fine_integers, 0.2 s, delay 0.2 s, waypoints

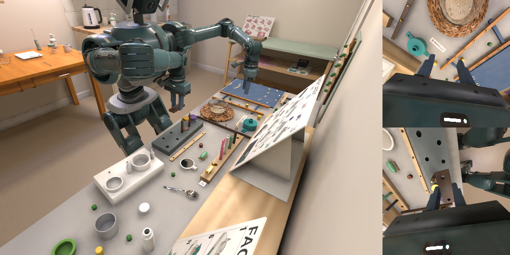R 255 -28 152, 0 -1 -100, -100 0 0, 29. L 442 323 163, 1 -1 -100, -50 86 -1, 54. Base. Camera 741 -650 605, -44 68 -59, 82 57 4
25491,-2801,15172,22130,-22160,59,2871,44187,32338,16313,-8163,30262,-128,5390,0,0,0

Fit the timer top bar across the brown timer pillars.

25515,-2661,14512,22255,-22073,-6,0,44235,32312,16385,-8200,30268,-243,5390,2,16,0
